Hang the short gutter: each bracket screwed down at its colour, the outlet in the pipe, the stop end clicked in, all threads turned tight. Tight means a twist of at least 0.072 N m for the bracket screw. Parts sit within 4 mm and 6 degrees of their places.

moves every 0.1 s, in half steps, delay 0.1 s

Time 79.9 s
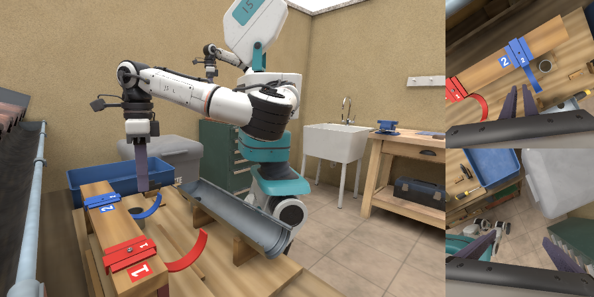C514 R482507571500600500490500600128e543456611 L452558380500600499470501596015e520509356

L470530617502526501500e433522539
L470540616502530501505e433524545
L472548616502528501500
L474550613500522500500
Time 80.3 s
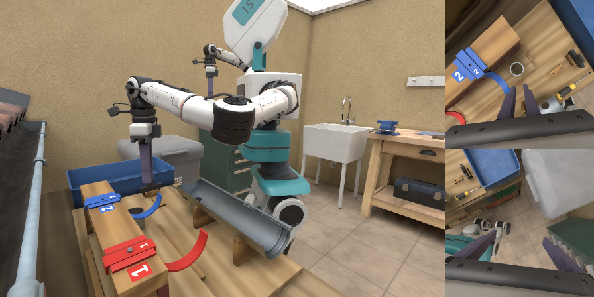C514 R482507571500600500490500600128e543457611 L445564407500600499490501600020e505514365

L474550613500518500500
L476554612502514501500
L478560608502512501500
L479564600502510501500
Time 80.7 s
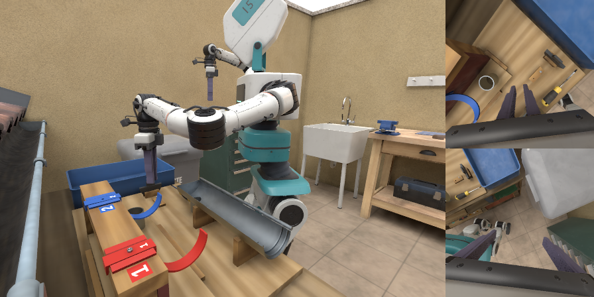C514 R482507571500600500490500600128e543457611 L439576432500600499505501600020e491520379

L484566578502506501500
L491566553501504503500
L493554527
L496540509
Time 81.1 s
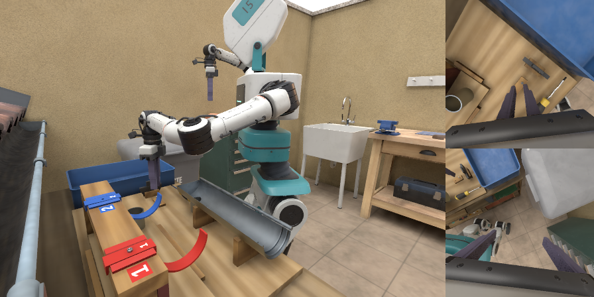C514 R482507571500600500490500600128e543457611 L436591450500600500510500599020e484527393

L500522500500502500500
hold
hold
hold
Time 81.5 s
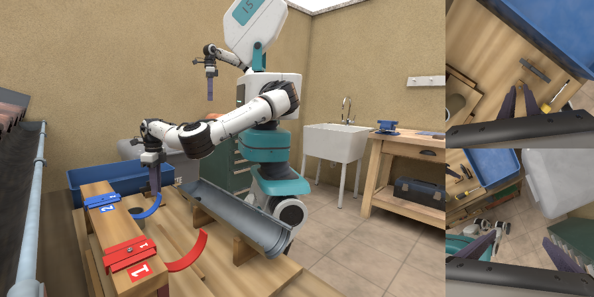C514 R482507571500600500490500600128e543457611 L435596451500600500512500599020e484530394

hold
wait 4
L500510500
L502520501502498501500
L502522501
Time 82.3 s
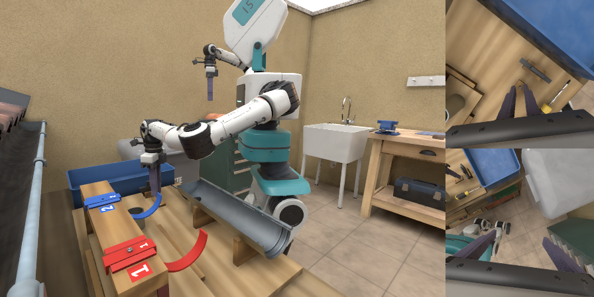C514 R482507571500600500490500600128e543457611 L435598451500600500511500599020e484530394

L500516500
L500510500
hold
hold
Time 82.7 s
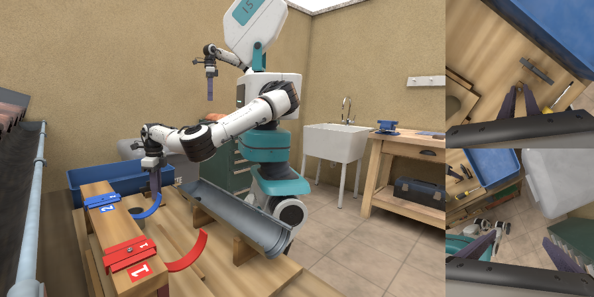C514 R482507571500600500490500600128e543457611 L436601451500600500511500599020e485532394

L500498500500500500487
hold
hold
L500500500
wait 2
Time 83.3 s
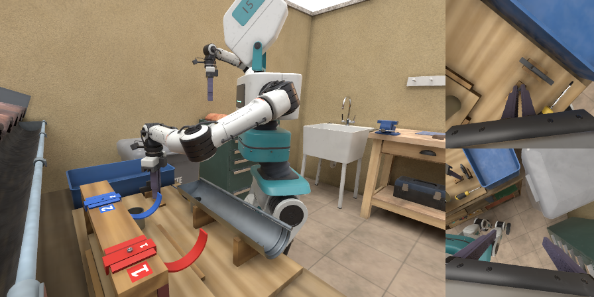C514 R482507571500600500490500600128e543457611 L436601451500600500511500599008e485532394

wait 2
L500480500500498500500
L500460500500490500500
L500454496500464500500
L499458491500434500500
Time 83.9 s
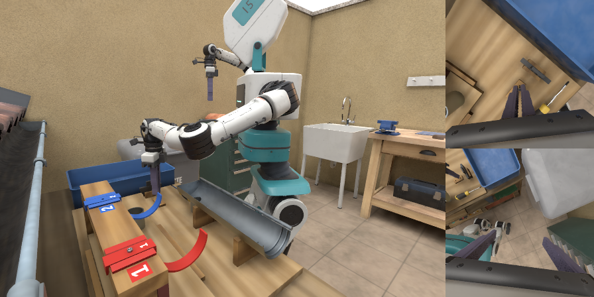C514 R482507571500600500490500600128e543457611 L436595451500600500503500600008e485530394

L498456484500412500500e499488491
L498456475501400498500e503490488
L498458469501394498500e506492485
L499462461498394499500
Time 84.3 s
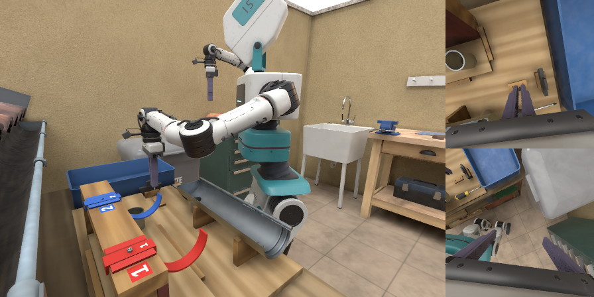C514 R482507571500600500490500600128e543457611 L435585446500600501439499579008e485528391

L496464453498394499500
L496468448500394500500e511480470
L497470446500394500500e512474466
L496468444500394500500e514474467
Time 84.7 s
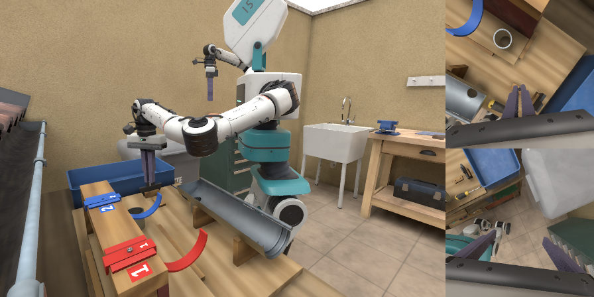C514 R482507571500600500490500600128e543457611 L434577436499600500400499509008e488526386

L494470443501394498500e515476469
L495472441501394498500e516480472
L496470444498394499500e517472470
L497468445498394499500e515474474
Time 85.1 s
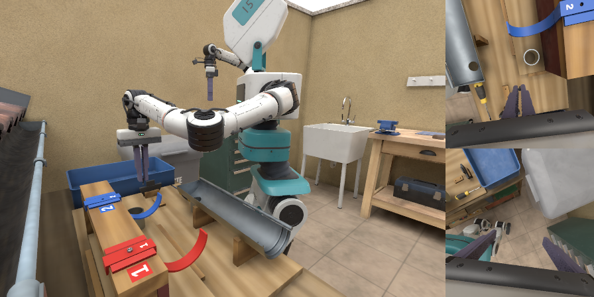C514 R482507571500600500490500600128e543457611 L433571423500600501425500434008e491520379

L495468446500394500500e516480477
L495468446500394500500e516474477
L496466444500394500500e516470477
L496466444501396498500e514478482
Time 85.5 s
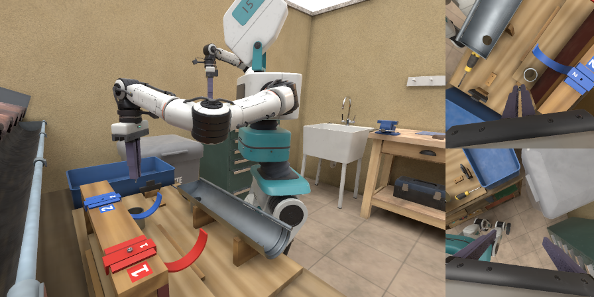C514 R482507571500600500490500600128e543457611 L432563411499600500497500400008e495515373

L495466441501396498500e511472485
L493466439498394499500e513468484
L494466437498396499500e512478488
L496466433500396500500e512482488
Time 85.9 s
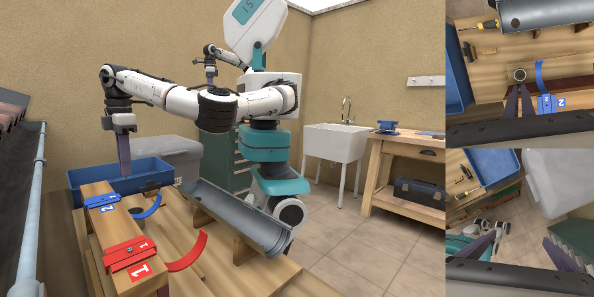C514 R482507571500600500490500600128e543456611 L431556397500600500571500429008e498508369

L494470432499396502500
L494474432500396500500
L492482436500396500500
L492492442498394499500
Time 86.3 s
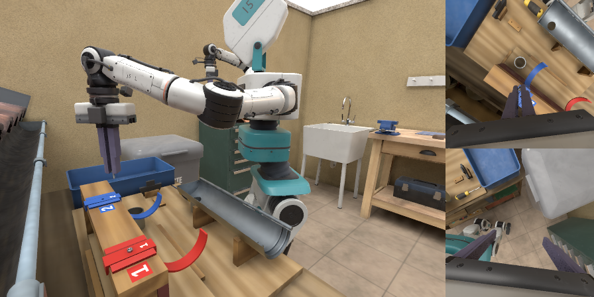C514 R482507571500600500490500600128e543457611 L430549380500600501599500512008e500505367

L494502454498396499500
L496514464497400501500e506504496
L499522478499412502500e509508493
L499526487500430500500e506508496
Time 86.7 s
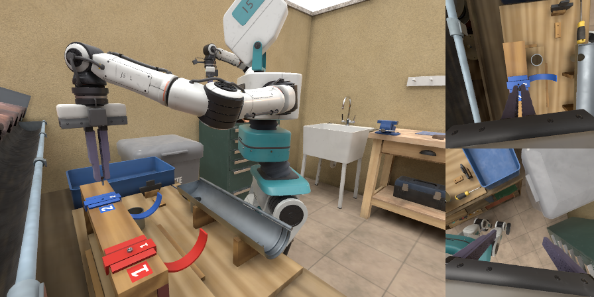C514 R482507571500600500490500600128e543457611 L429550372500600500570500572008e500505367

L500532496500460500500e503512497
L500532500499484502500
L500520500
L500506500500500500500
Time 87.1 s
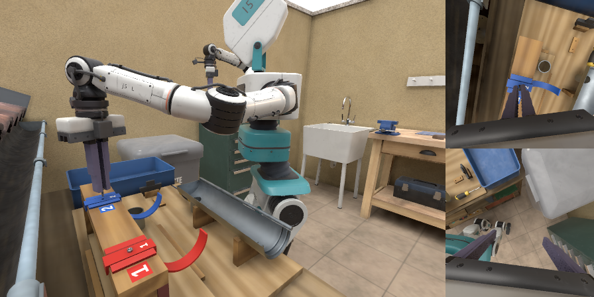C514 R482507571500600500490500600128e543457611 L429557371499600500548500588008e502508366

hold
hold
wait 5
L500502500
L498506499
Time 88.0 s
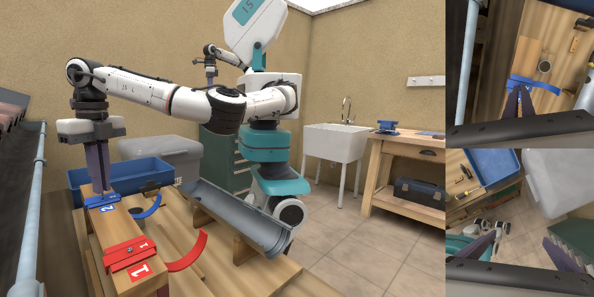C514 R482507571500600500490500600128e543457611 L429557371500600500548500588008e502508366

L497510501
L499512502
L500512500
L500510500
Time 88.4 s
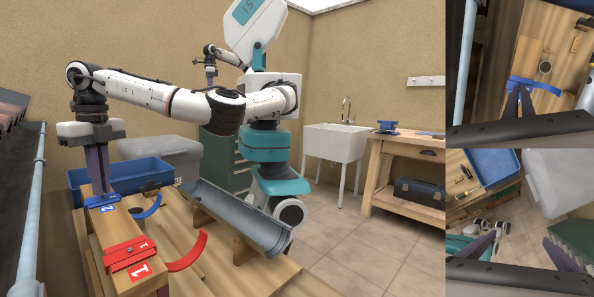C514 R482507571500600500490500600128e543457611 L428559372500600500548500588008e502509366

L500510500
L500512500
L500508500
hold
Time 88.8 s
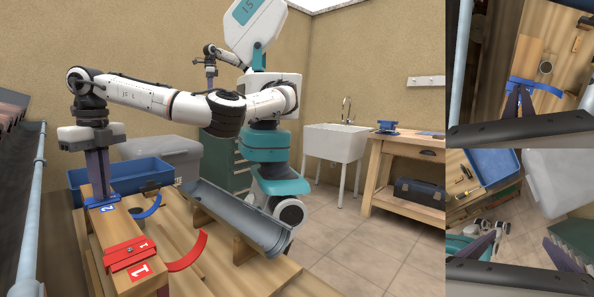C514 R482507571500600500490500600128e543457611 L428562372500600500548500588008e502510366

hold
L500500500500548500500
L500502500500596500500
L500502500500612500500
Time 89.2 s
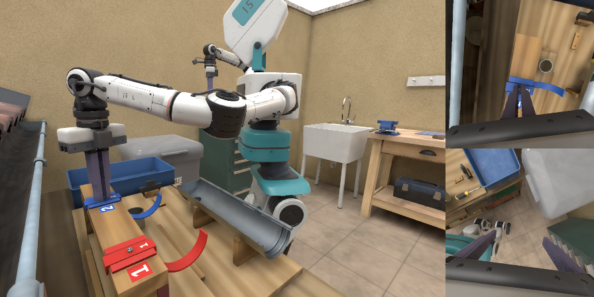C514 R482507571500600500490500600128e543457611 L428562372500600500569500573008e502510366

L500502500501612498500
L500502500501612498500e500490500
L500502500502614501500
L500502500502614501500
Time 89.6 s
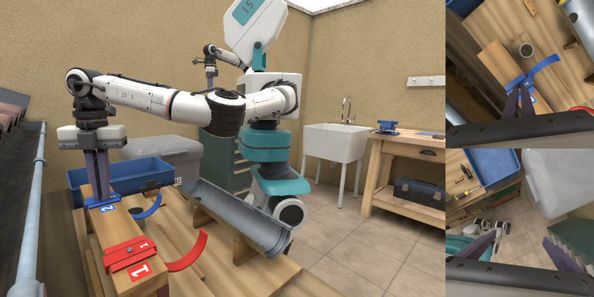C514 R482507571500600500490500600128e543456611 L428562372500600500600500495008e502509366

L500502500500612500500
L500502500500612500500
L500502500500614500500e498492499
L500502500500614500500
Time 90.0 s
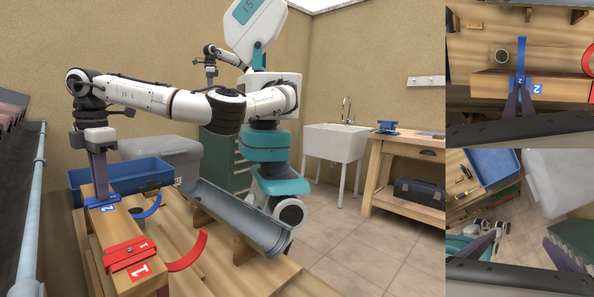C514 R482507571500600500490500600128e543456611 L428562372500600501569500428008e502509366

L500502500500612500500
L500502500500612500500
L500502500500612500500
L500502500500612500500e501492498
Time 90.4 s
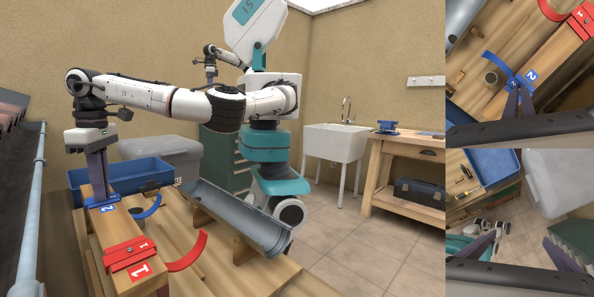C514 R482507571500600500490500600128e543457611 L428562372501600500489500401008e502508366

L500502500500614500500
L500502500500614500500
L500502500500612500500
L500502500500612500500
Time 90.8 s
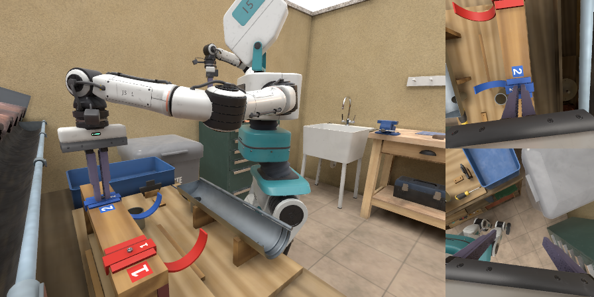C514 R482507571500600500490500600128e543457611 L428562372501600500417500444008e502506366

L500502500500614500500e503494497
L500502500500614500500
L500502500501612498500
L500502500503612499500
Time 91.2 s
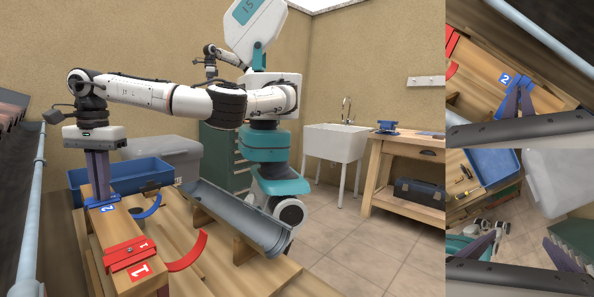C514 R482507571500600500491500600128e543457611 L428562372500600499404500527008e502506365

L500502500502612501500
L500502500500612500500e501494498
L500502500500606500507
L500502500500566500500
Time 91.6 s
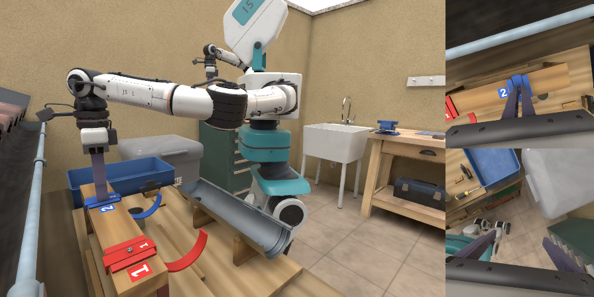C514 R482507571500600500490500600128e543457611 L428562372500600500458500591008e502505365

L500502500500522500500
hold
hold
hold
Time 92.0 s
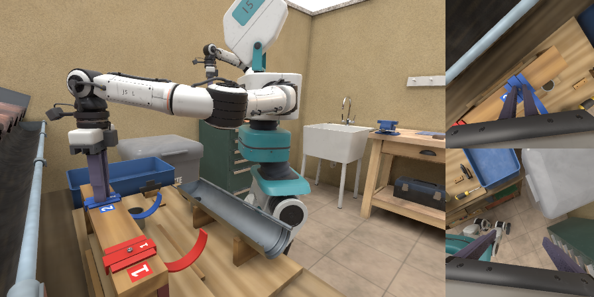C514 R482507571500600500490500600128e543457611 L428563372500600500486500599015e503505365

L500500500500450500500
L500500500500400500500
L500500500500386500500e497500501
L498500499500386500500
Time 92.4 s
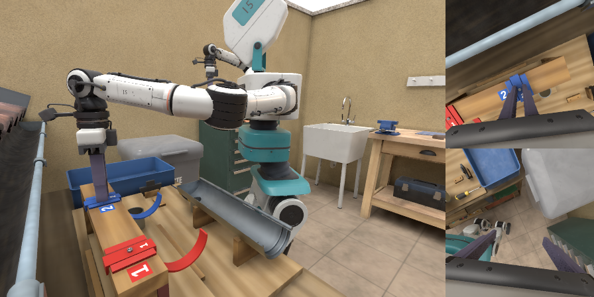C514 R482507571500600500490500600128e543457611 L428562372500600500451500587015e502506365

L498500499500384500500
L500500500500384500500
L502500501500384500500e498496499
L502500501500384500500
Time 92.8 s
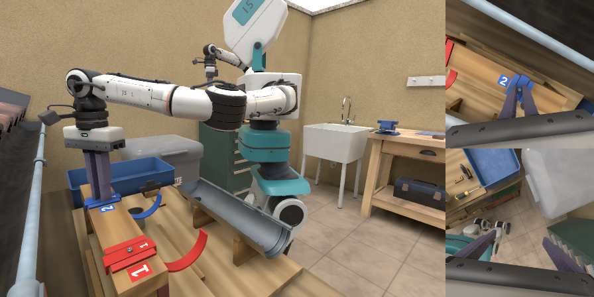C514 R482507571500600500490500600128e543457611 L428563372500600500400500506015e502506365

L500500500500384500500
L500500500500384500500
L500500500500384500500
L500500500498384499500
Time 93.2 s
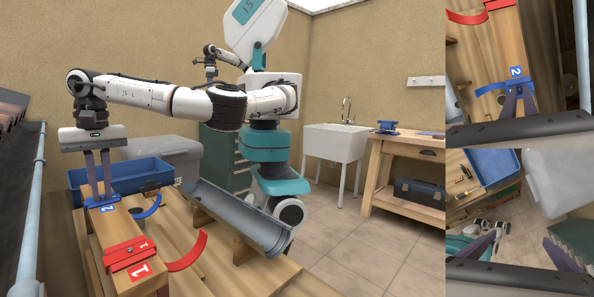C514 R482507571500600500490500600128e543457611 L428562372500600500433500426015e502507365

L500500500499384497500e497496503
L500500500500384500500
L500500500500384500500
L500500500500384500500
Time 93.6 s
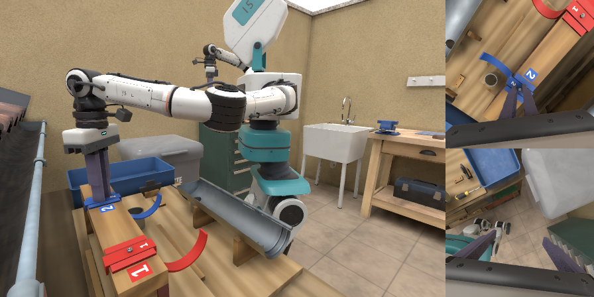C514 R482507571500600500490500600128e543457611 L428562372500600500504500400015e502507366

L500500500500384500500
L500500500500386500500
L500500500500386500500e500500500
L500500500500384500500
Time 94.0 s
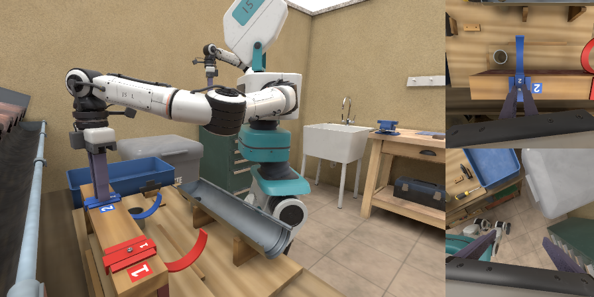C514 R482507571500600500490500600128e543457611 L428562372500600500586500449015e502509366

L500500500500384500500
L500502500500392500493
L500500500500434500500
L500500500500478500500
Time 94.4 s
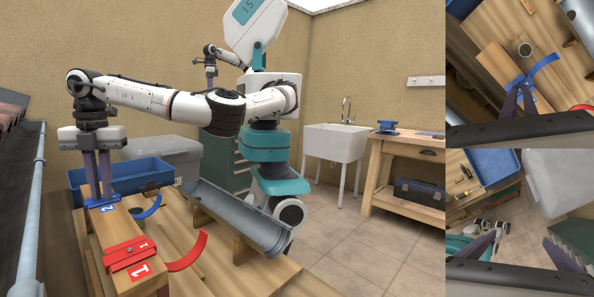C514 R482507571500600500491500600128e543457611 L428562372500600500596500528015e502510366

hold
hold
hold
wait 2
L500500500500548500500
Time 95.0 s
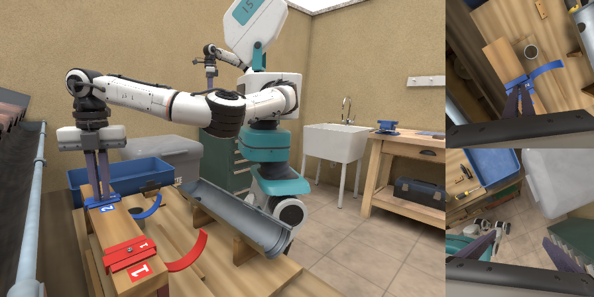C514 R482507571500600500490500600128e543457611 L428562372500600500595500532008e502510366

L500500500500598500500e501492498
L500500500500614500500
L500500500500616500500
L500500500500616500500
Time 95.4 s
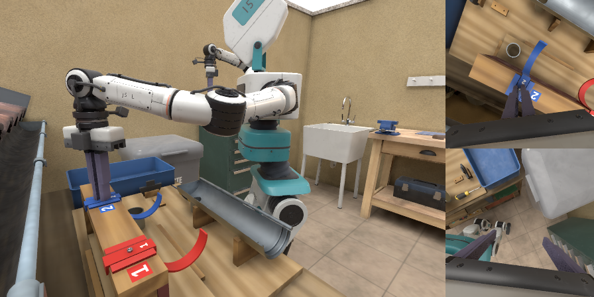C514 R482507571500600500490500600128e543457611 L428562372500600500593500463008e502509366

L500500500500616500500e501492498
L500500500500616500500
L500500500500616500500
L500500500500616500500
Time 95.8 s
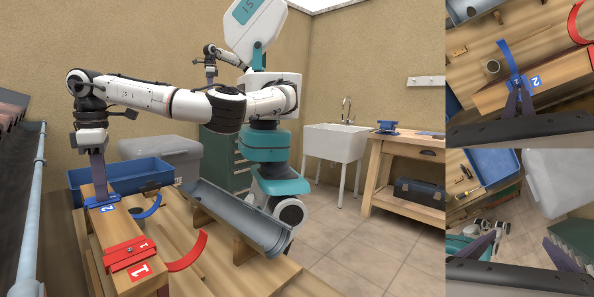C514 R482507571500600500490500600128e543456611 L428562372500600500519500402008e502508366

L500500500500616500500e501494498
L500500500501616498500
L500500500501616498500
L500500500502616501500
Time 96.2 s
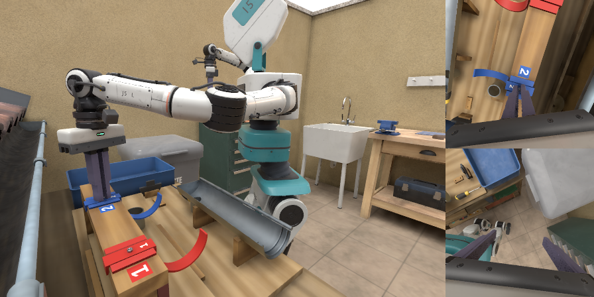C514 R482507571500600500490500600128e543457611 L428562372501600500435500424008e502507366

L500500500502614501500e503492497
L500500500500614500500
L500500500500616500500
L500500500500616500500
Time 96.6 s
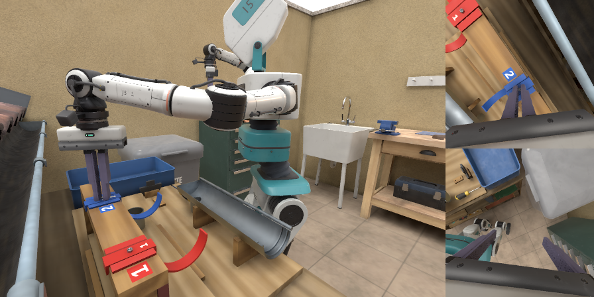C514 R482507571500600500490500600128e543457611 L428562372501600500400501490008e502506365

L500500500502616501500
L500500500502616501500e501494498
L500500500500616500500
L500500500500616500500
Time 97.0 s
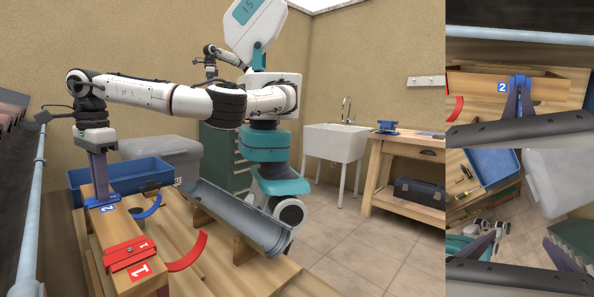C514 R482507571500600500490500600128e543457611 L428563372500600500430500571008e502506365

L500500500500608500507
L500500500500566500500
L500500500500522500500
hold
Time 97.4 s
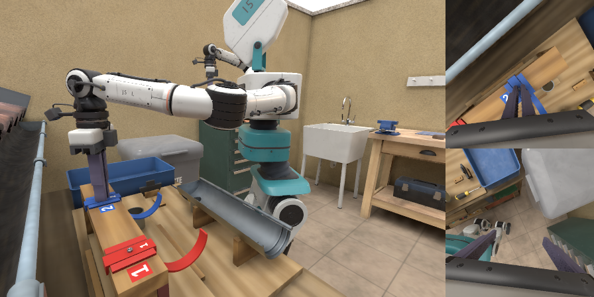C514 R482507571500600500490500600128e543457611 L428562372500600500486500599015e502506365

hold
hold
L500500500500450500500e503496499
L500500500500400500500
L500500500500386500500
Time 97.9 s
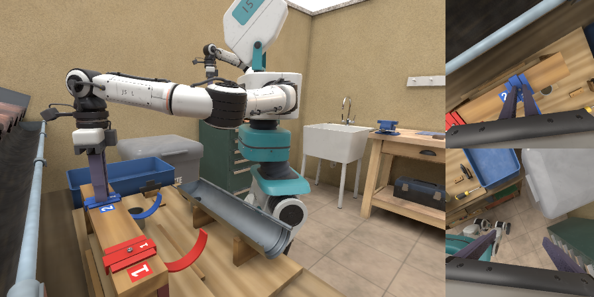C514 R482507571500600500490500600128e543456611 L428562372500600500460500592015e502505365

L500500500500386500500
L500500500500384500500e503500499
L500500500500384500500
L500500500498384499500
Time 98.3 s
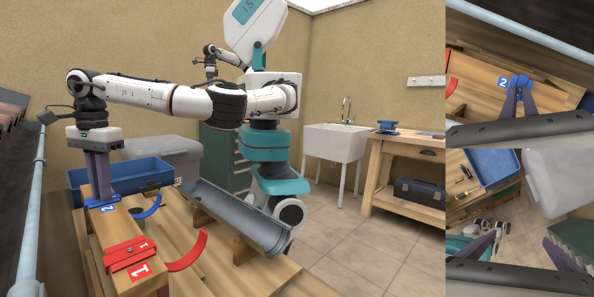C514 R482507571500600500490500600128e543456611 L428562372500600500401500517015e502506365

L500500500498384499500
L500500500500384500500e498498499
L500500500500384500500
L501500498500384500500
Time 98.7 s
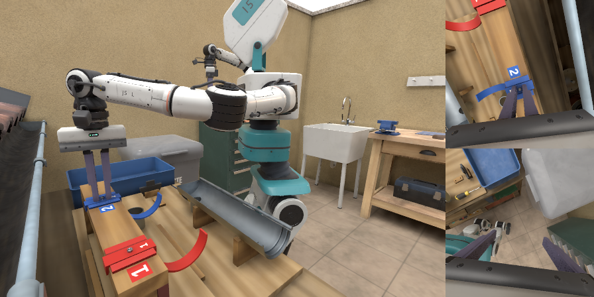C514 R482507571500600500490500600128e543457611 L428563372500600500418500442015e502506365

L500500500500384500500
L500500500500384500500
L500500500500384500500
L500500500501384498500e499498502
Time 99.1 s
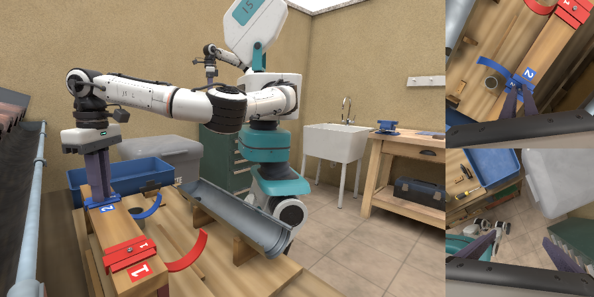C514 R482507571500600500490500600128e543457611 L428562371500600500494500400015e502508365

L499500502501384498500
L499500502498384499500
L500502500498384499500
L500500500500384500500
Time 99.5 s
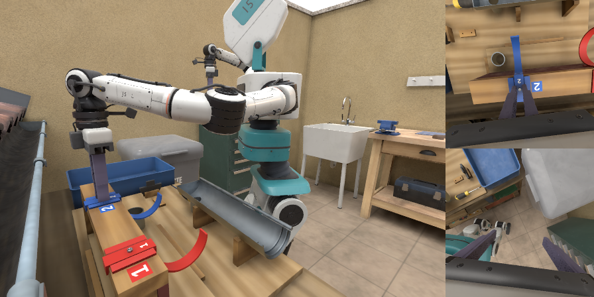C514 R482507571500600500491500600128e543456611 L428562372501600500574499432015e502508366

L502500501500384500500e503502499
L500500500500384500500
L501500498500384500500
L500500500500384500500
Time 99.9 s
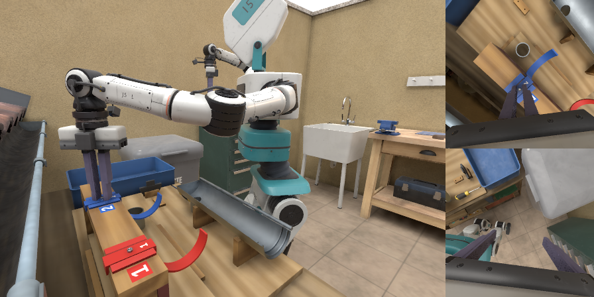C514 R482507571500600500490500600128e543456611 L428562372500600501597499526015e502510366

L500500500498392499493e500498500
L500500500498434499500
hold
hold
